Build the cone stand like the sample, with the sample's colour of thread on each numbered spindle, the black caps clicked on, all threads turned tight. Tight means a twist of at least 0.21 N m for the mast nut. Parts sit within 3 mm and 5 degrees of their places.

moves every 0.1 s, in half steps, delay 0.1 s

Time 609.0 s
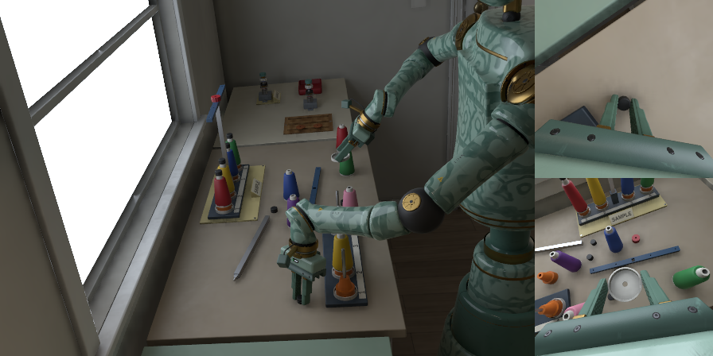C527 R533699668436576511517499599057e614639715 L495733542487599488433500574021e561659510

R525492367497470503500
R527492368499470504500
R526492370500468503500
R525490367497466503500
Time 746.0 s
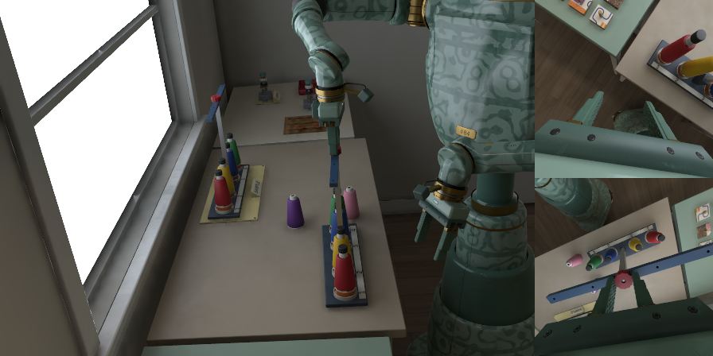C527 R524652577500600499477499403029e518580648 L567693526468594490470500595070e649625500

hold
R501498501499512501500
R501498501499522501500
R501498501500520500500
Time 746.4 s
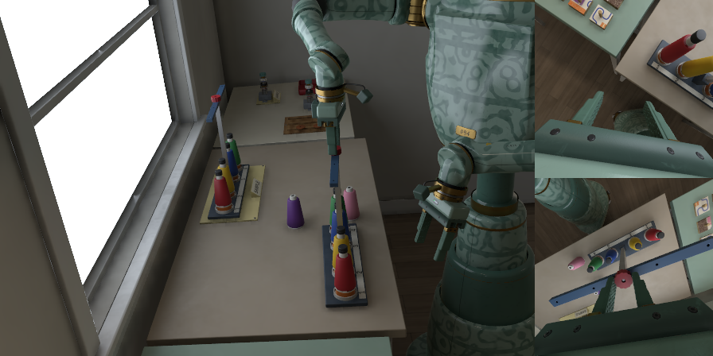C527 R524652577500600498471499404029e518579648 L567693526468594490470500595070e649625500

hold
hold
R500498500500500500514
hold
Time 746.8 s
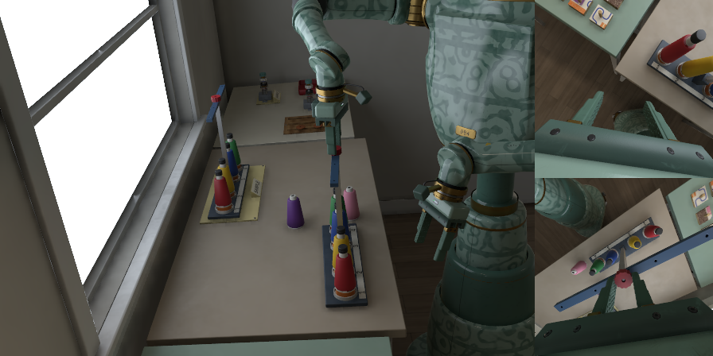C527 R524652577500600499463499407029e518578647 L567693526468594490470500595070e649625500

hold
R501500501
R501500501500496500500
R501500501500472500500
R501500501500444500500
